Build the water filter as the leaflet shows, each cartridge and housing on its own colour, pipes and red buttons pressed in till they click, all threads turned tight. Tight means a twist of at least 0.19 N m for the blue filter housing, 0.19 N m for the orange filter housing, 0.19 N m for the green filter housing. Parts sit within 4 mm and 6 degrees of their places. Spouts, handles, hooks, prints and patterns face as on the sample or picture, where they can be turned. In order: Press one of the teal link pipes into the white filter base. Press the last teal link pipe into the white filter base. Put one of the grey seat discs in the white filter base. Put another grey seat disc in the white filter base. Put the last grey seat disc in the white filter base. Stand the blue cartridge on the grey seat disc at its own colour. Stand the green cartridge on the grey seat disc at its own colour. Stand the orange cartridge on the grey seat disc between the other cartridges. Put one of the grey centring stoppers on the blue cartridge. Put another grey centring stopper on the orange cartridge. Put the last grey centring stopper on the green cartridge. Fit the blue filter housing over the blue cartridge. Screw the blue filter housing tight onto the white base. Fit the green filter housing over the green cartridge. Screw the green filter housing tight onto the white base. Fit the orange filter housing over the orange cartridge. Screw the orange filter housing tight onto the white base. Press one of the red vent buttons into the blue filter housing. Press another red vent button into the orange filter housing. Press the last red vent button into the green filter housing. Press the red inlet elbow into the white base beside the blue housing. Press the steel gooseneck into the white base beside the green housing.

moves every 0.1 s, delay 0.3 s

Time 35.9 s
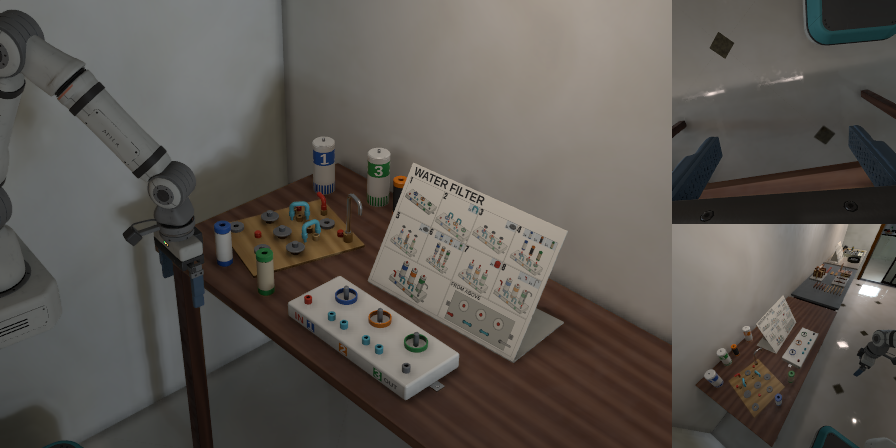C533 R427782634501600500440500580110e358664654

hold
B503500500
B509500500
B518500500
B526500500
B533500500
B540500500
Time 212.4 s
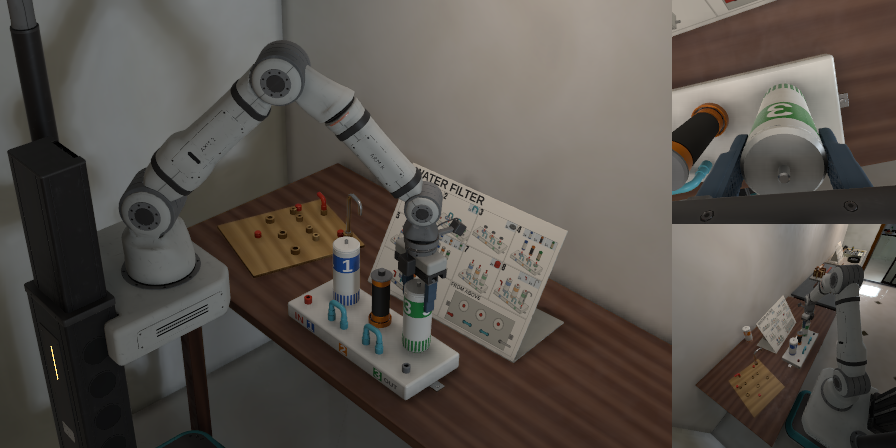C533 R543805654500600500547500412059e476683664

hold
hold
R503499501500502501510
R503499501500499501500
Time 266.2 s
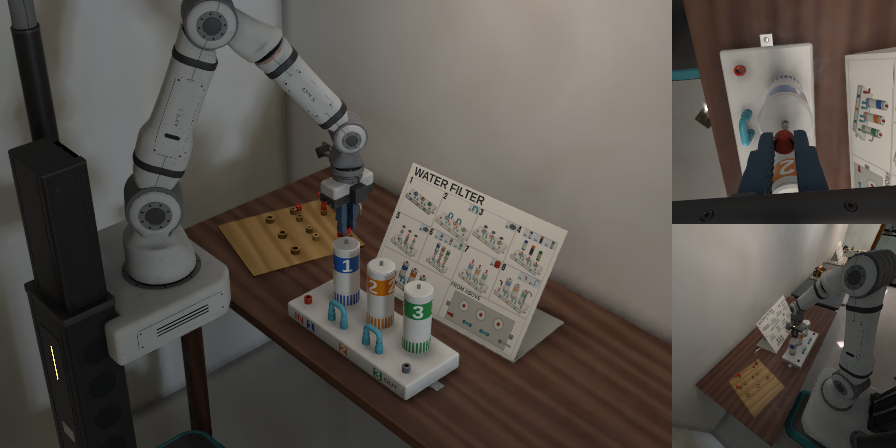C533 R507787695500600500575500567016e443662681

R500512501
R500508501
R500508500
R500510500
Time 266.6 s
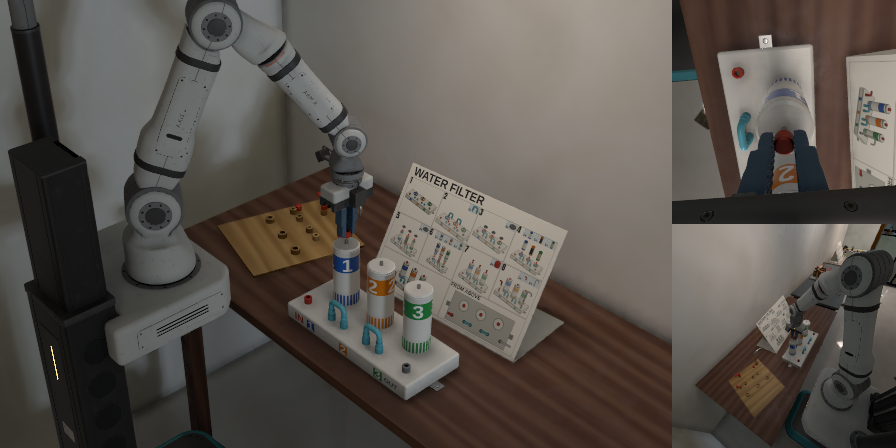C533 R507790695500600500575500567016e445663682

R500511500
R500509500
R500511500
R500514500
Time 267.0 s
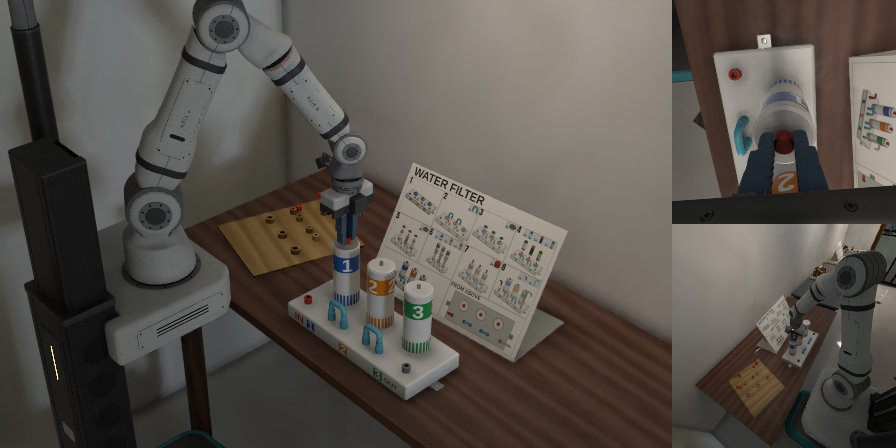C533 R507794696500600500575500567016e448664683

R500515500
R500516500
hold
hold
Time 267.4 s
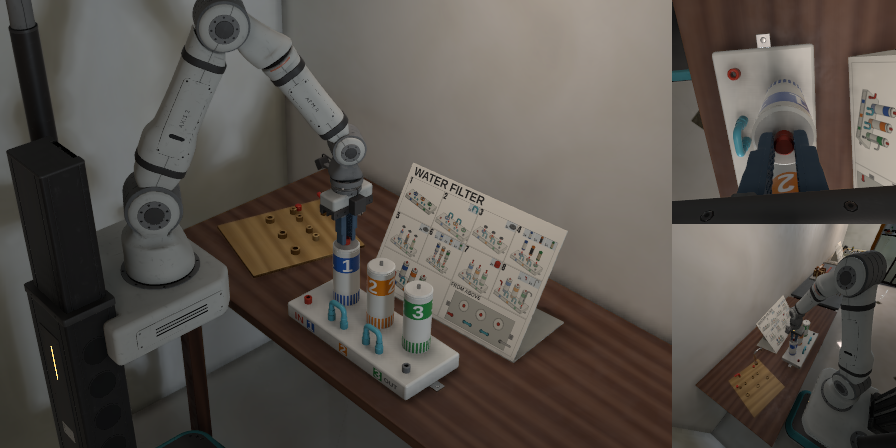C533 R507794695501600500574499567017e449665683

hold
R500506500
R500499500
R500497500
hold
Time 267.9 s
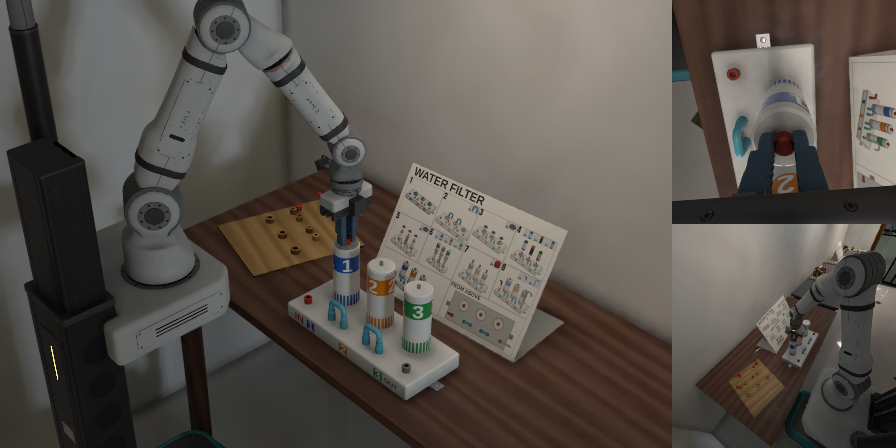C533 R507795695500600500574499567016e449665683

hold
R500497500500500500517
hold
hold
hold
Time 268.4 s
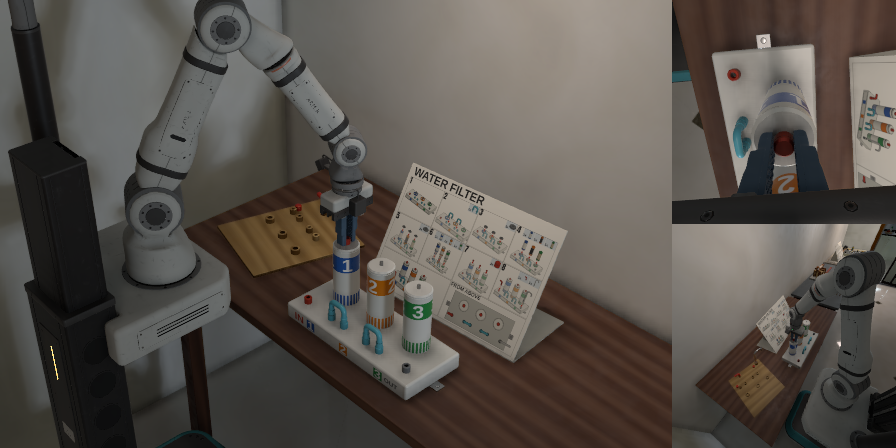C533 R507795695500600501575500567016e448665683

hold
hold
hold
hold
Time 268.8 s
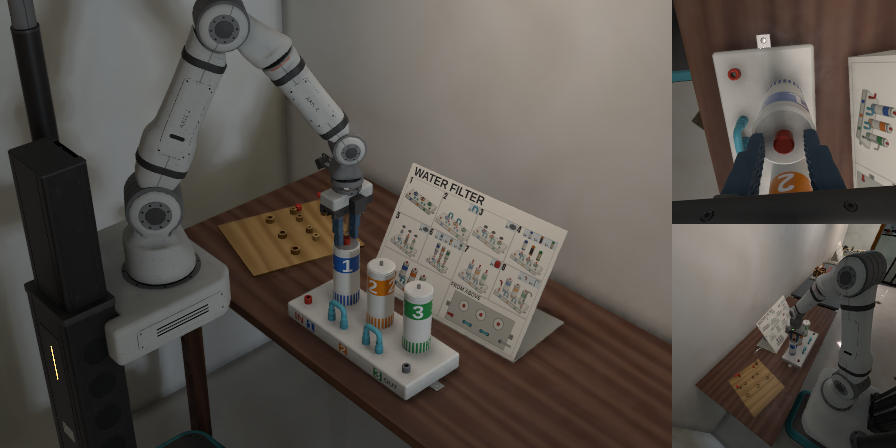C533 R507794695500600501575500567033e448664683

R500490501
R499480503500499500500
R497479509500496500500
R495485516500492500500
R493497525500487500500
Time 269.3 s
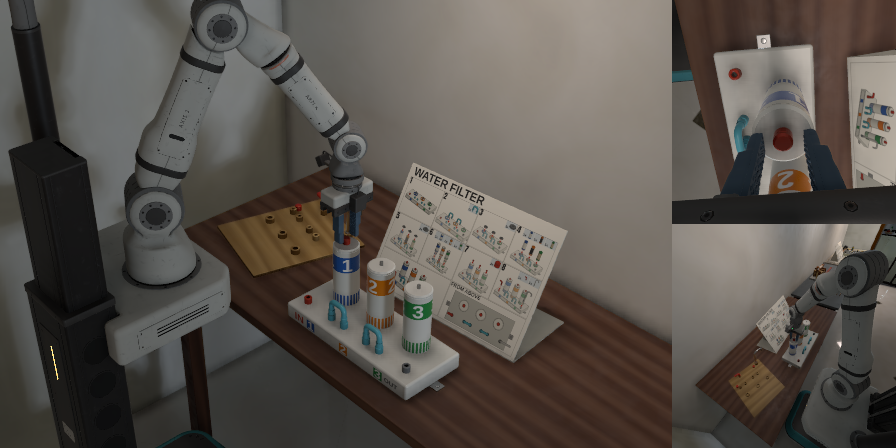C533 R507791696500600500574500567033e447664683

R491507532500484500500
R490513536500482500500
R489515538500481500500
R489515538500481500500
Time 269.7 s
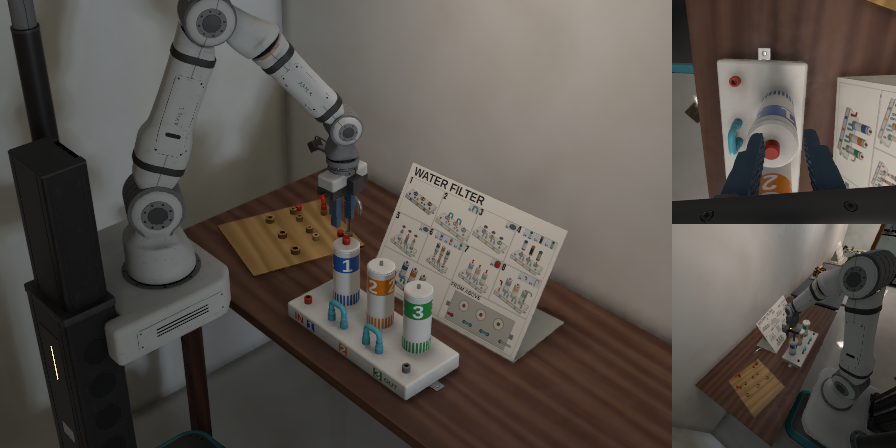C533 R504787704500600500564500577033e441662684

R489514538501482500500
R489514538501482501500
R489514537500481501500
R489514538500481500500
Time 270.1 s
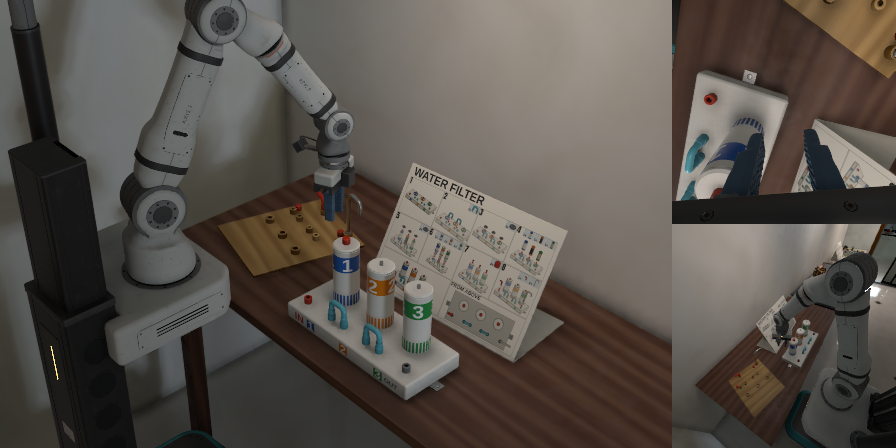C533 R500793721500600500540500592033e444664692

R489514538501481500500
R489515537501481500500
R490515538501481500500
R489514538500482500500
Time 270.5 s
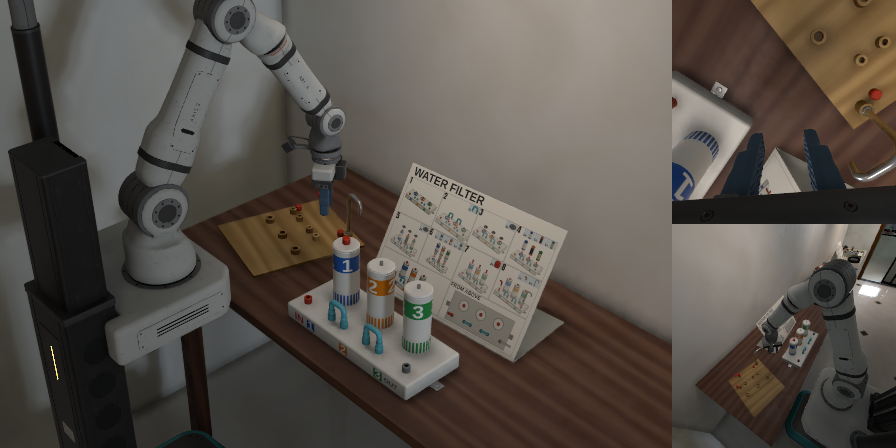C533 R495800738500600499512501599033e447668702

R489514538500482500500
R489514538501481500500
R489514538501481500500
R489514538500481500500
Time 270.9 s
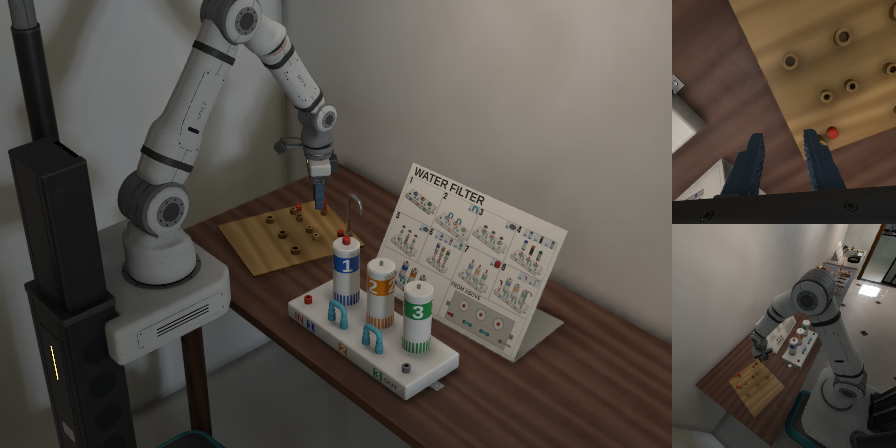C533 R490806755500600499484501599033e449673713

R489514538500481500500
R489515538501482500500
R489515537501482501500
R490515538500481501500
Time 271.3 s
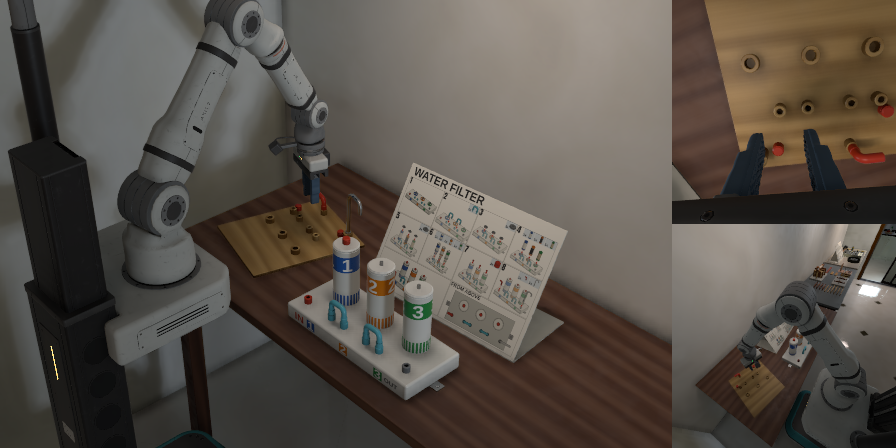C533 R485812771500600499456501590033e449680725

R490516538500481500500
R489520537501482500500
R490523534501483500500
R492522527500487500500
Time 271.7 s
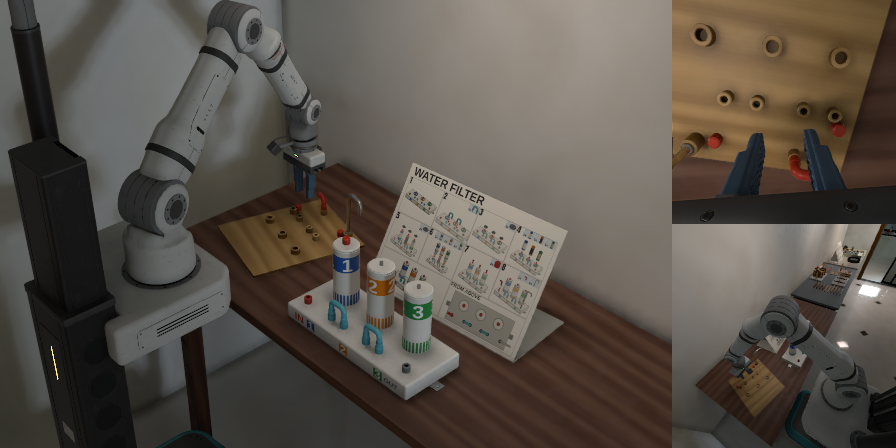C533 R481819788500600499433500574033e449688736

R495518518500491500500
R497510509
R499503502501499500500
hold
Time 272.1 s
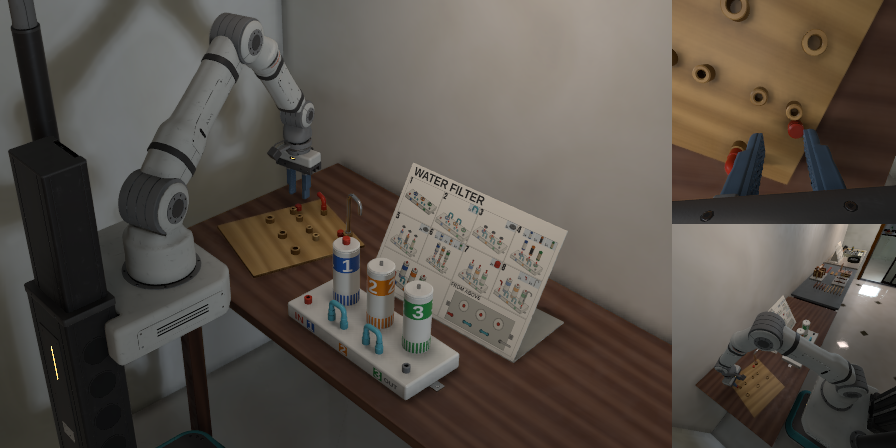C533 R477829802500600499418500557033e448699747

hold
hold
hold
R500504502500496500500
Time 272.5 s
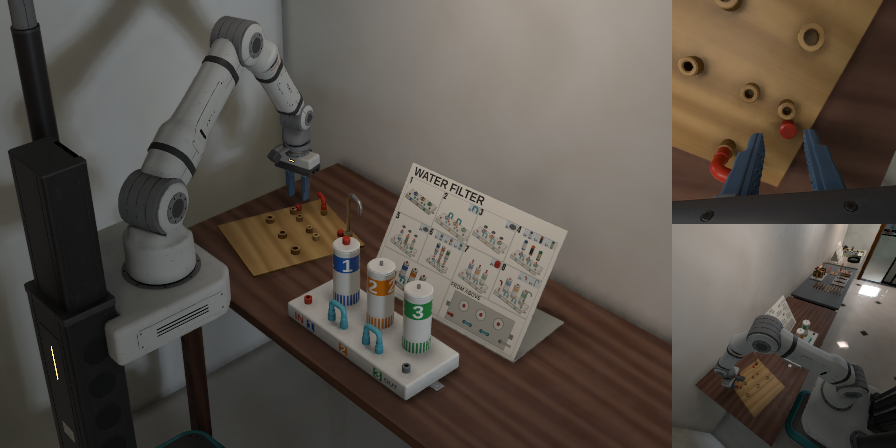C533 R476830803500600500416500555033e448702749

R500509503500493500500
R500511504500492500500
R500511504500492500500
R499513502500494500500
R499515500500498500467
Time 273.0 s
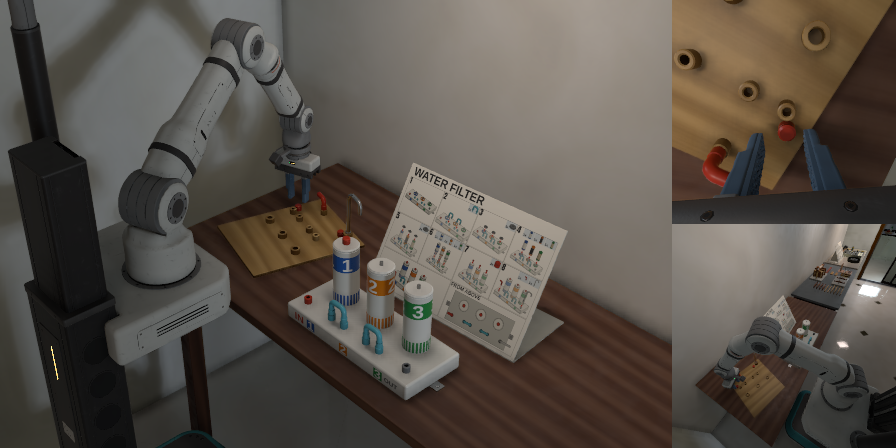C533 R476833804500600500413500549033e448703750

R500511500
R500505500
R500501500
hold
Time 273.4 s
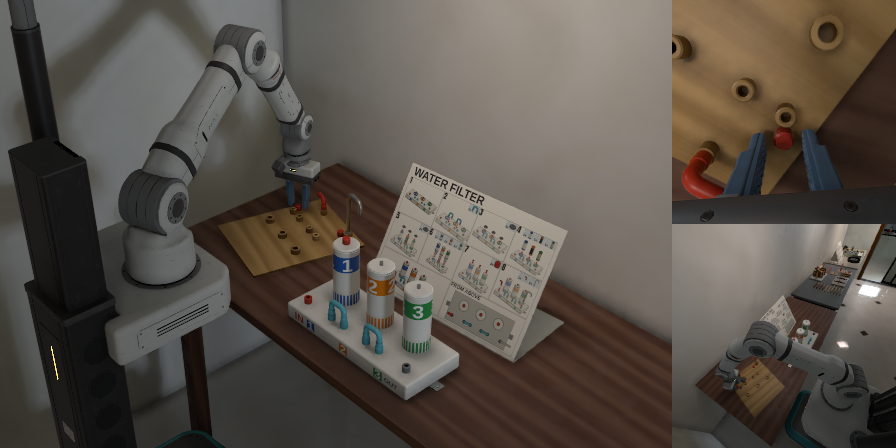C533 R476839804500600499410500544026e449707752

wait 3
R501490498
R502479494
R507471482
R511469470
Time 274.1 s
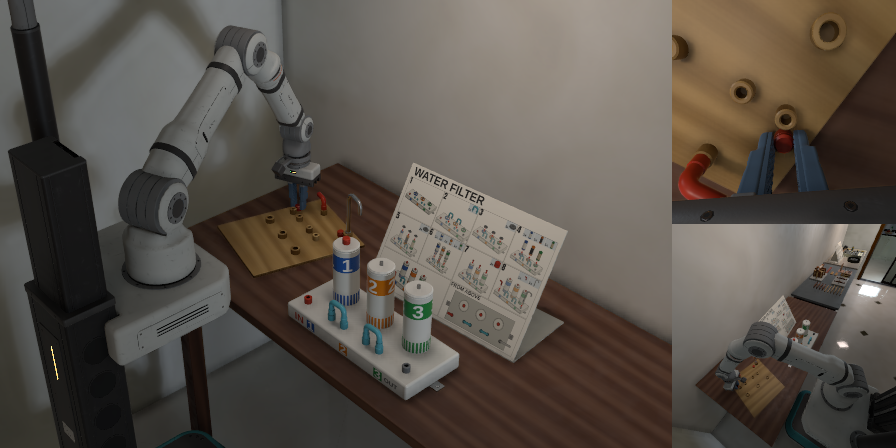C533 R476839804500600500410500544016e449708753

R515472461
R517476455
R518479452
R518479452
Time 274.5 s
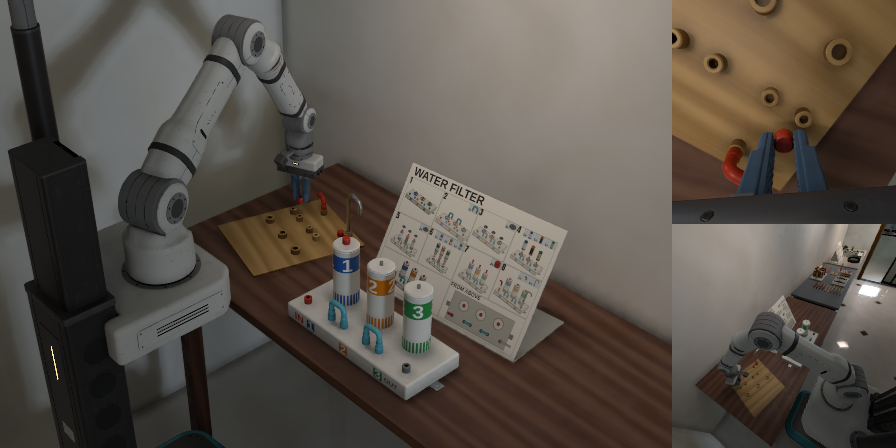C533 R479829797500600500410500544016e449698745

R518479452
R518479453
R518480452500500500500
R518480452
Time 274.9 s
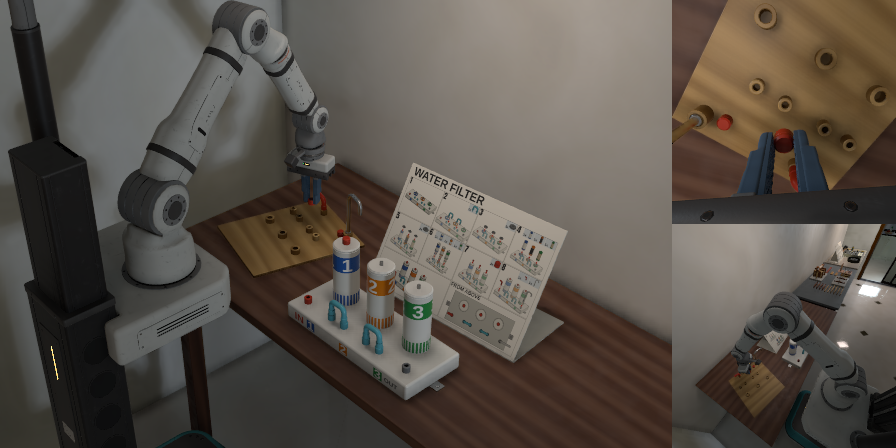C533 R487819777500600500410500544016e452686732

R518479453
R518479453
R518480452
R518480452
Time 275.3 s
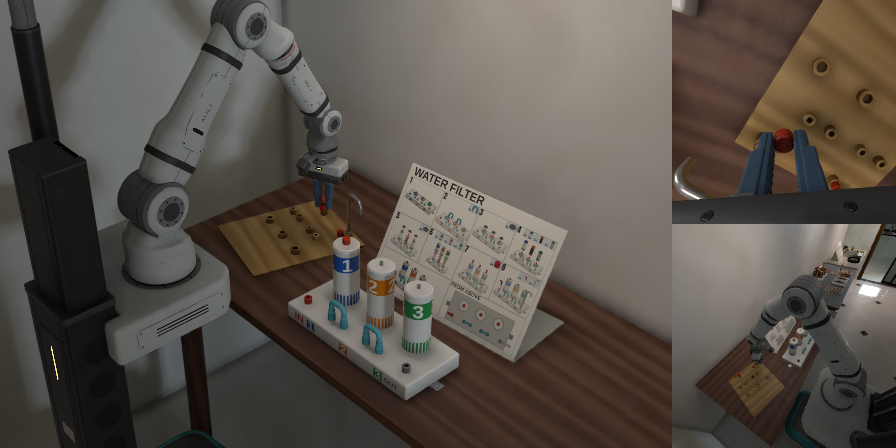C533 R495810756500600501410500544016e453677717

R518480453
R518479453
R519479453
R519480453
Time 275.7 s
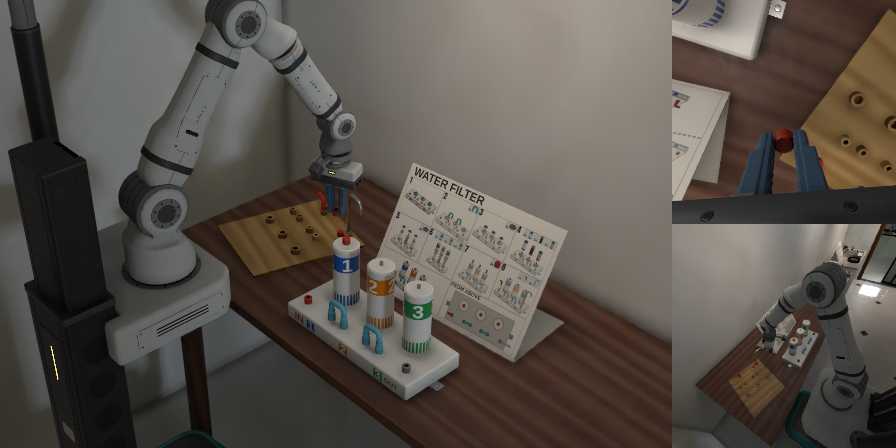C533 R503801735500600501410500544016e452671702

R519480453
R519481452
R519486451
R520492450
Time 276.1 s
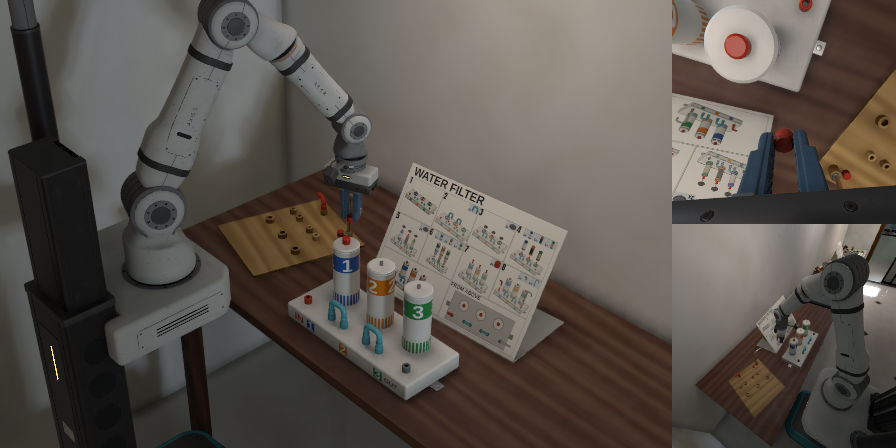C533 R511792714500600501410500544016e450666690

R520498451
R518502454
R514504463
R510505474500500500500
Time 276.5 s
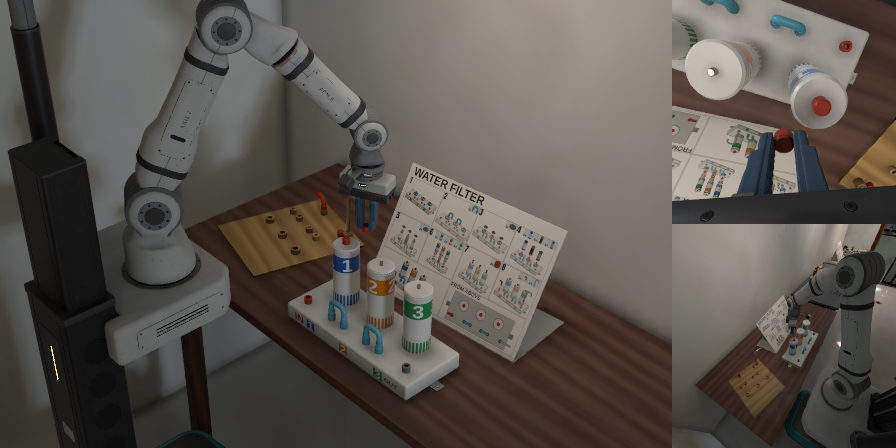C533 R519786692500600500410500544016e450665681

R506503487
hold
hold
hold
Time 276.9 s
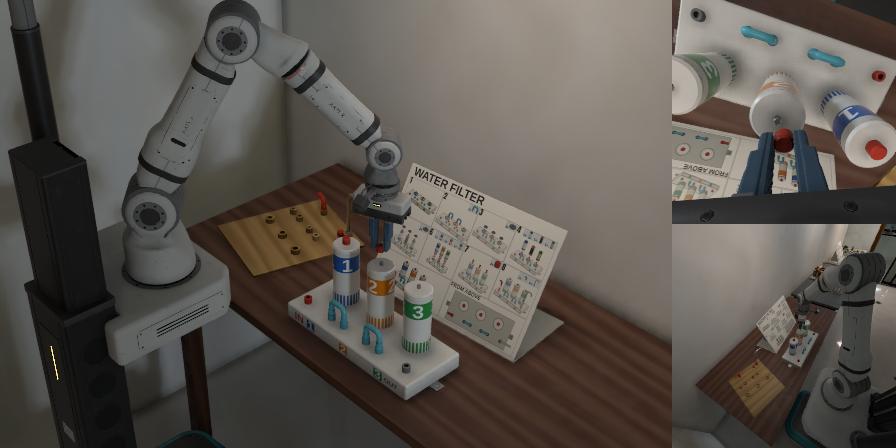C533 R525787676500600500410500544016e455667675

R499506500
R499511499
R499511499
R500509500
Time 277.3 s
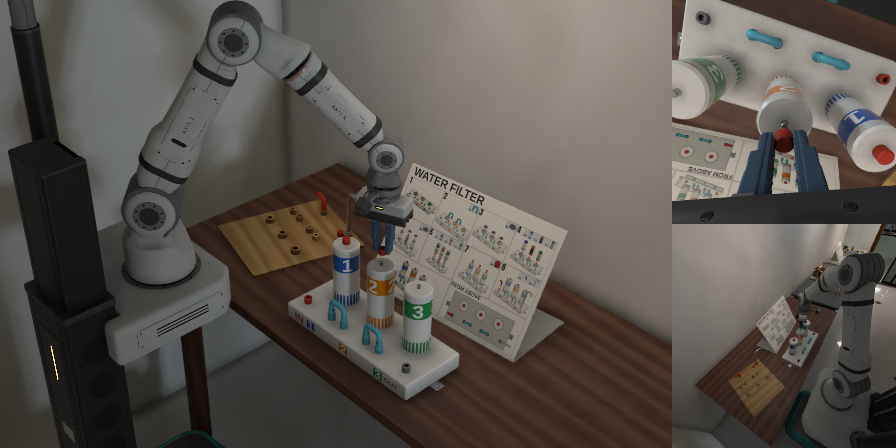C533 R525787675500600500410500544016e455667675

R500508501
R500510500
R500511500
R500511500
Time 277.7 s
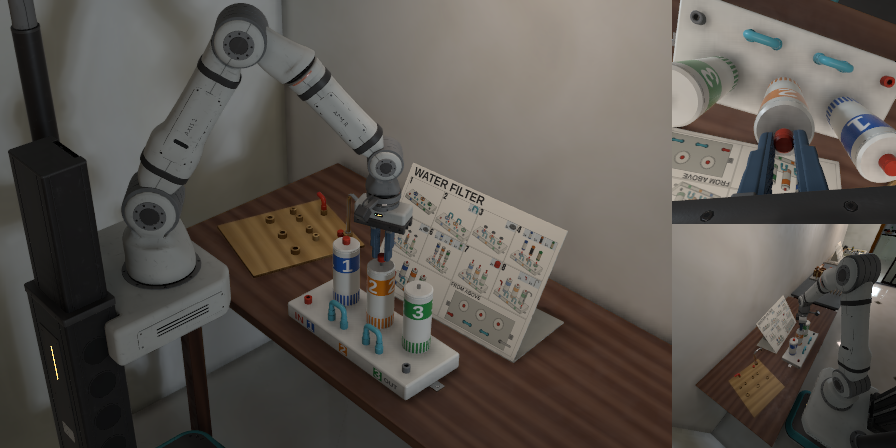C533 R525792675500600500410500544016e458669675

R500511501
R500514501
R500516501
hold
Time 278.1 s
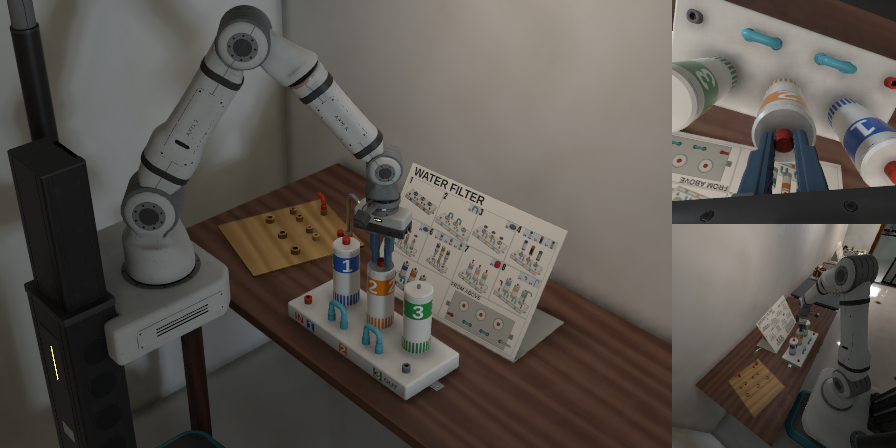C533 R525794675501600500410501544016e459670675

R500516500
hold
hold
hold
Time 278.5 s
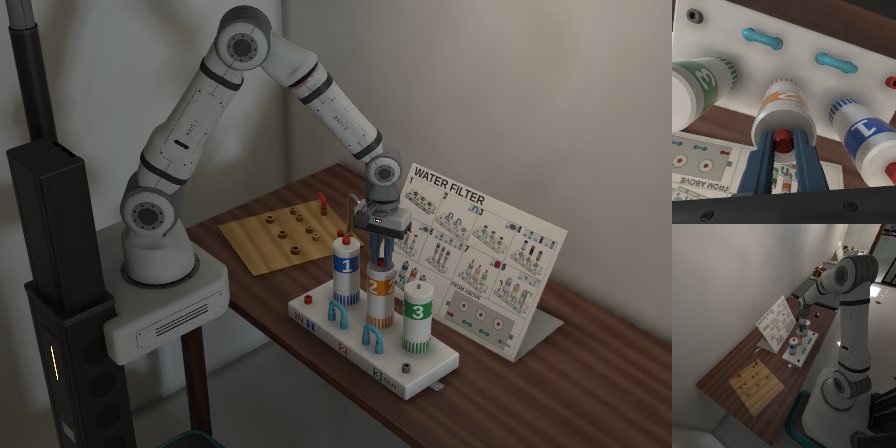C533 R525795675501600500410501544017e460670675

R500506500
R500499500
R500497500
hold
hold
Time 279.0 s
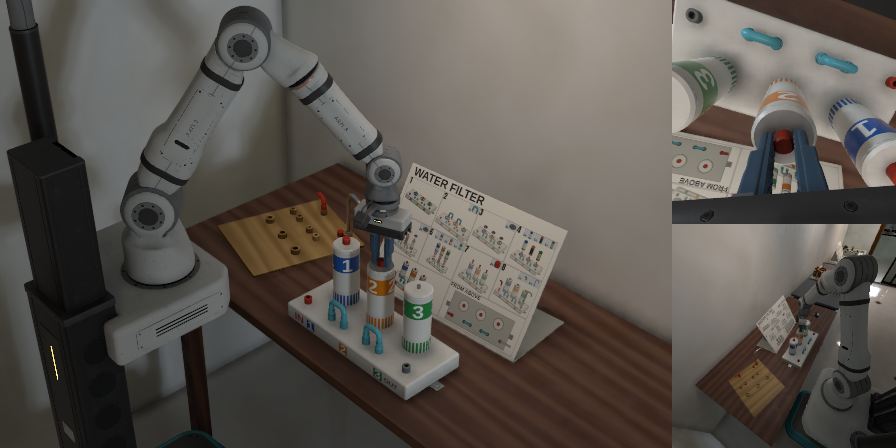C533 R525795675501600500410501544016e460670675

R500497500500500500517
hold
hold
hold
hold
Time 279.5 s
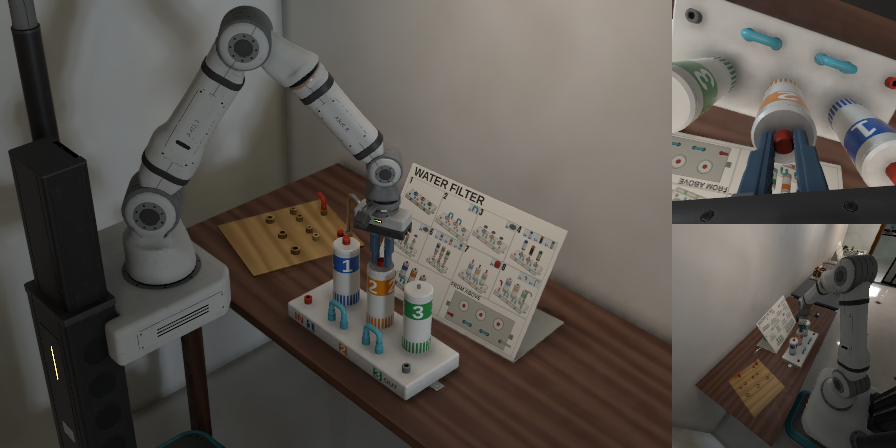C533 R525795675501600500410500544016e459670675

hold
hold
hold
R500490502
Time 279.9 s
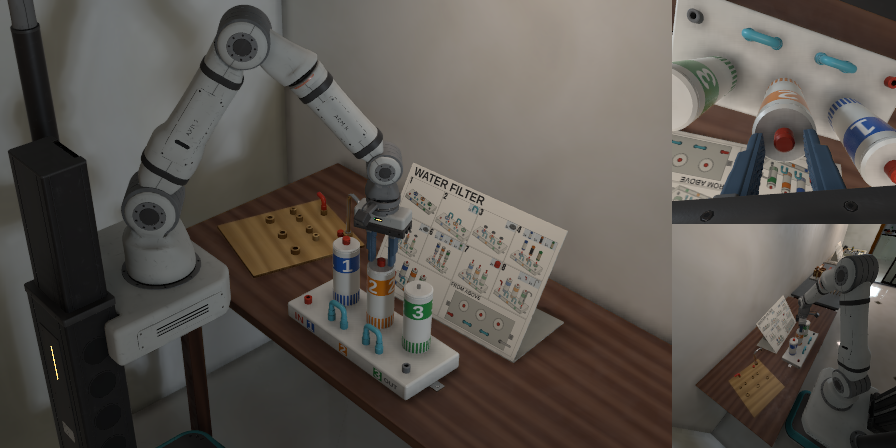C533 R525794675501600500410501544033e459670675

R499480505500499500500
R497478513499498500500
R495483523498496500500
R493492536498494500500
R490501546497493500500
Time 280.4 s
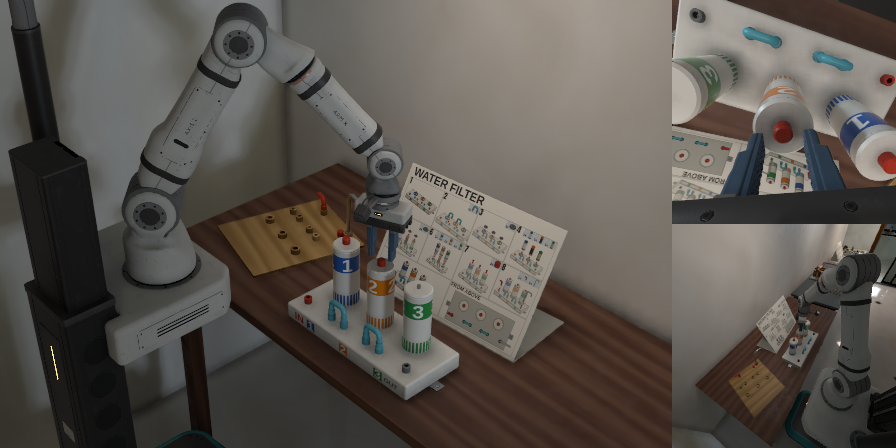C533 R525790676501600500410500543033e456668675

R489506551497493501500
R489508552497492501500
R489508552497492500500
R489508552497492500500
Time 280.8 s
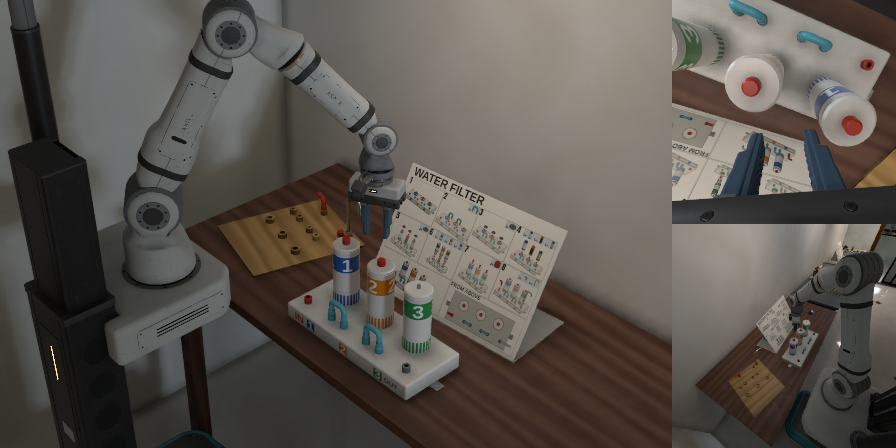C533 R522786690501600497407502536033e452666681

R489509552497492501500
R489510552498492501500
R490509552498492501500
R489508551497492501500
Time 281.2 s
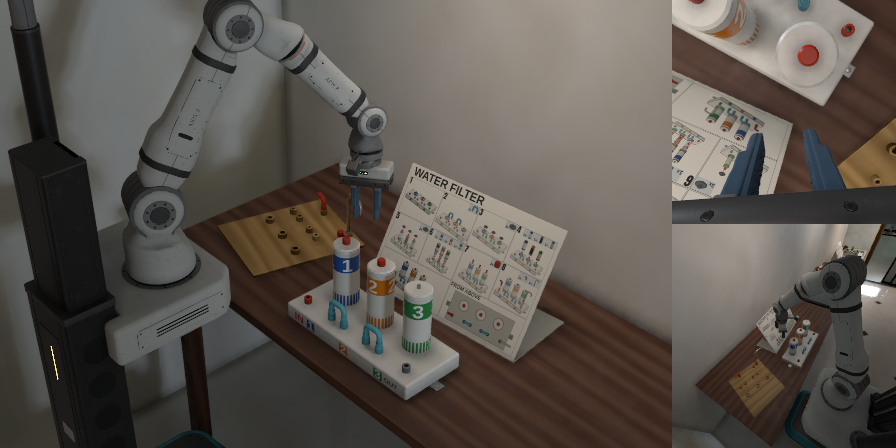C533 R517789713501600491403503524033e453668693

R489509552497492501500
R489509552497492501500
R489509552497492501500
R490510551498493501500
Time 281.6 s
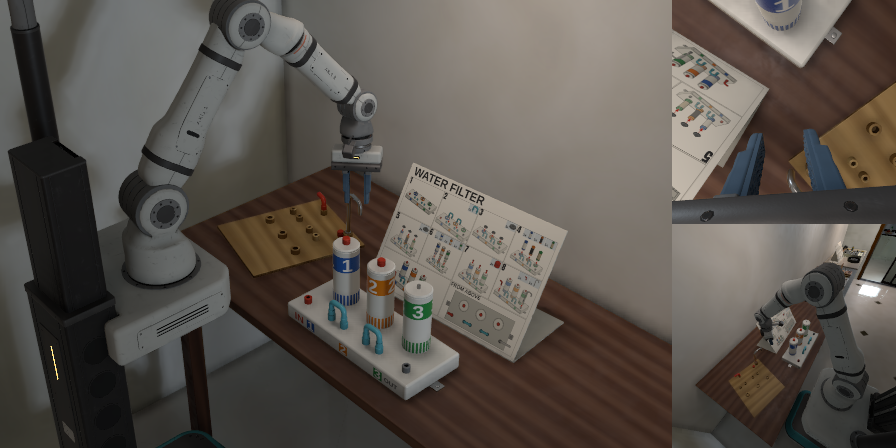C533 R513793736501599487401502512033e455673706

R491516546498493501500
R492523539498494501500
R494535528499496501500
R496546517500498500500
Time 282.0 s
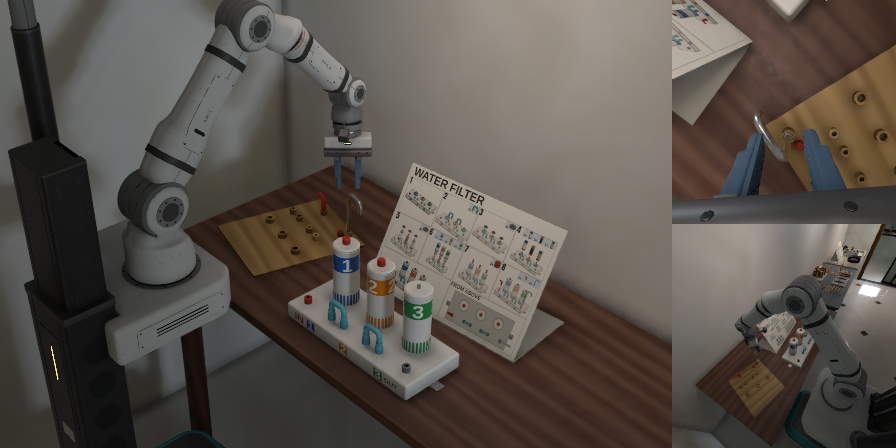C533 R508797759501598482400501500033e455680720

R498551510500499500500
R498549506500499500500
R499539504500499500500
R500527503
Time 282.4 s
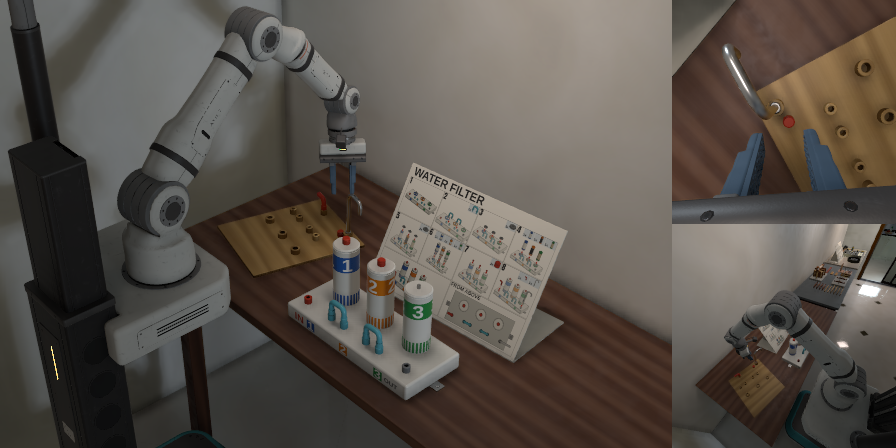C533 R505812772501598480400500494033e459692732

R500514501
hold
hold
hold
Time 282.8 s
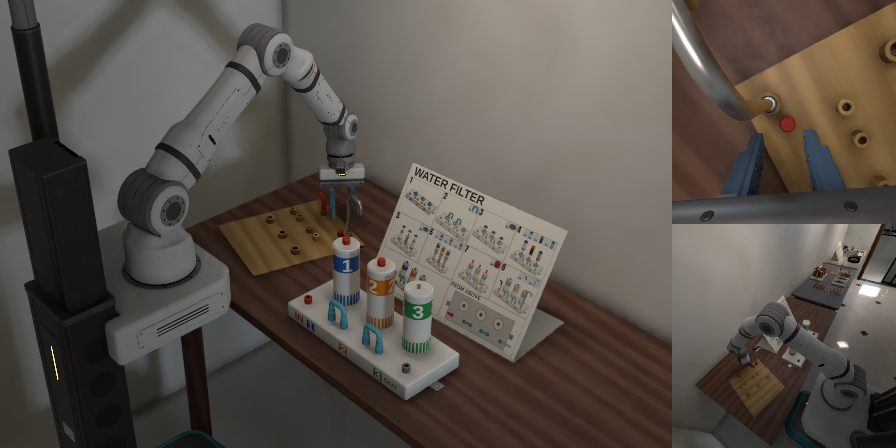C533 R505830775501598479400499493033e463703739

R498508498
R497517495
R498519495
R499516496500500500467
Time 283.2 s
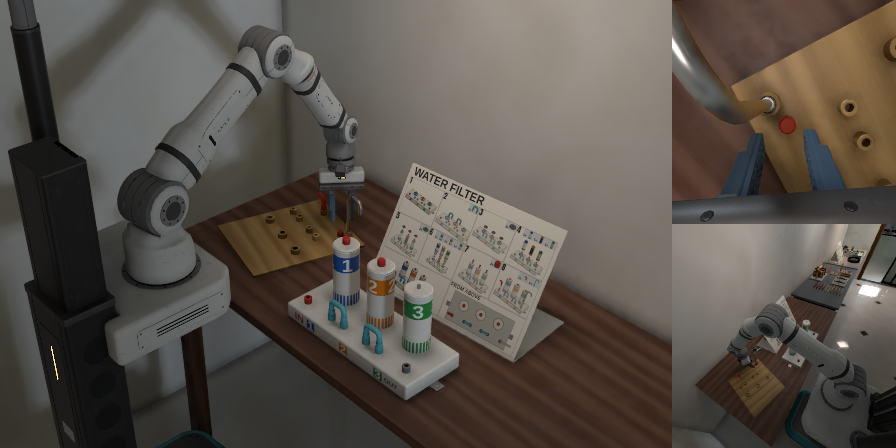C533 R505831775501598479400500493033e464704740

R500510497
R500505499
hold
hold
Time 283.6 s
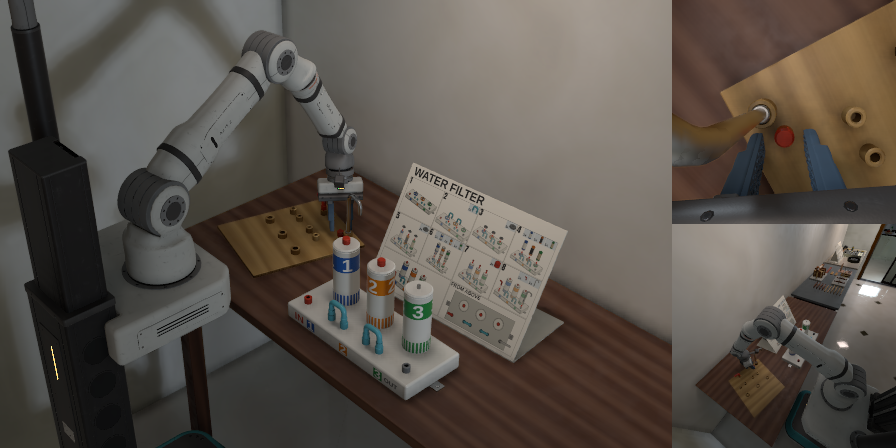C533 R504838773501598479400500493033e465708741

hold
hold
hold
hold
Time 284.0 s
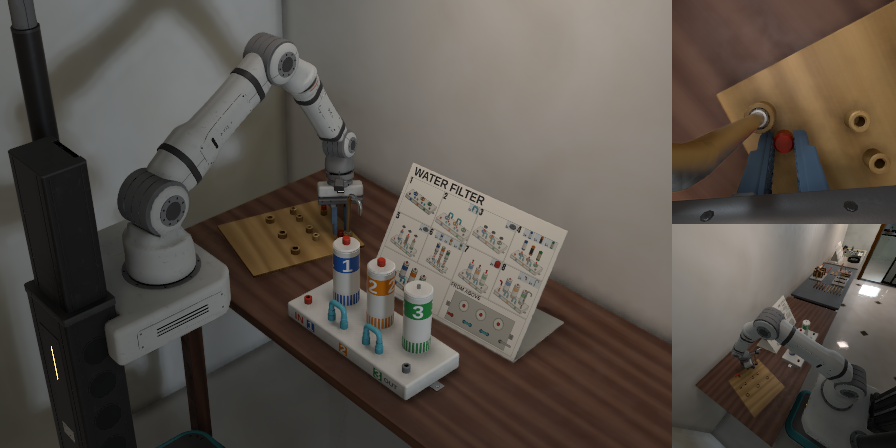C533 R504839773501598479400500493016e466709742

R500490499
R500477499
R500462498
R501452498
R501447498500500500500
R501446497
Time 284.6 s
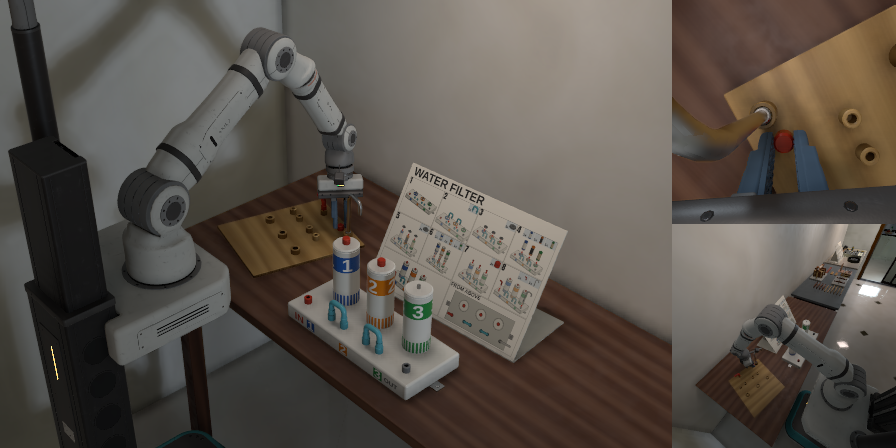C533 R504833772501598479400500493016e465705740

R502446495
R503450491
R506463481
R510476469
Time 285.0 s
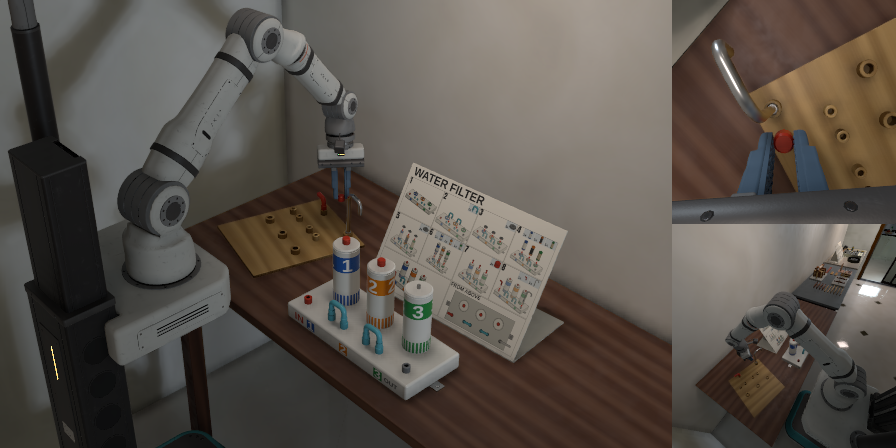C533 R504810771502598480400500493016e459691732

R514487458
R516492451
R517495448
R518495447
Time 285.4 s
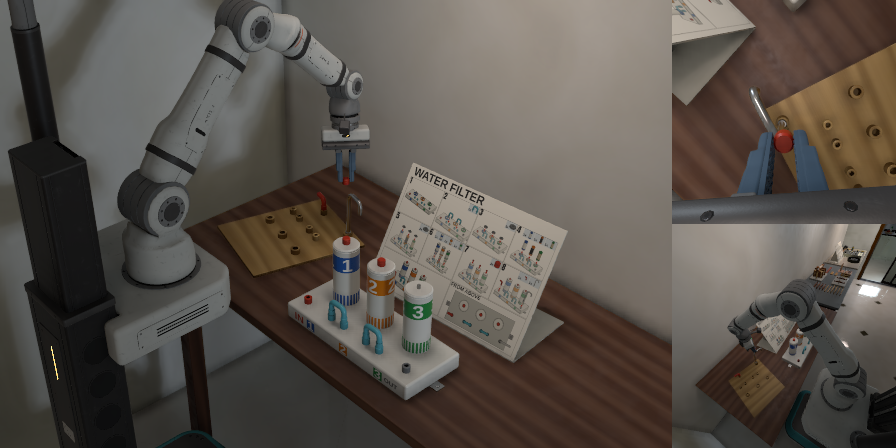C533 R508795761501598480400500493016e455681722

R518495447
R517495448
R517495448
R518495448
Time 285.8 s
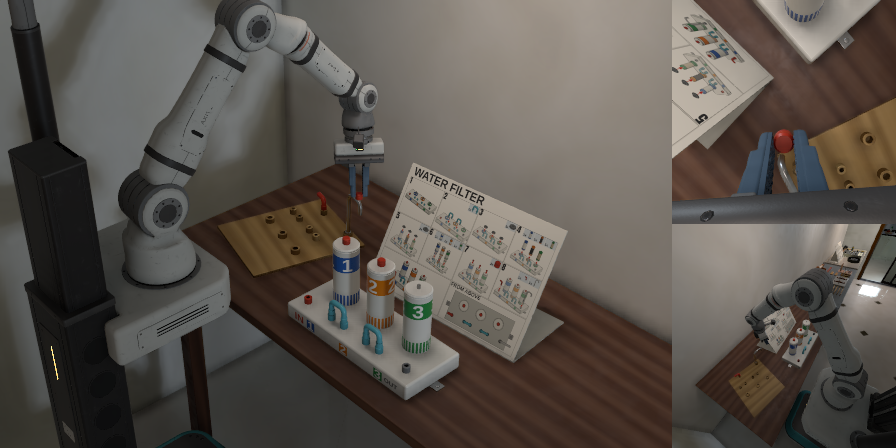C533 R515793738501598480400500493016e456676710

R518495448500500500500
R517495448
R517495447
R518495448
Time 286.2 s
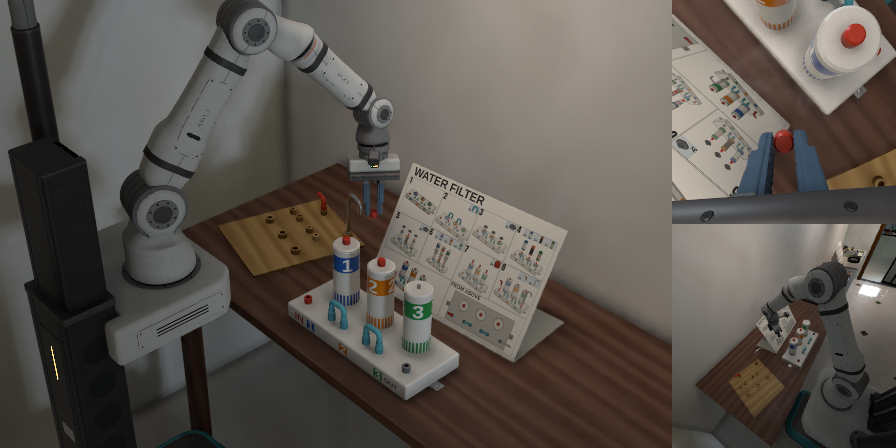C533 R523791715501598480400500493016e458673699

R518495448
R518495448
R518495448
R517496448
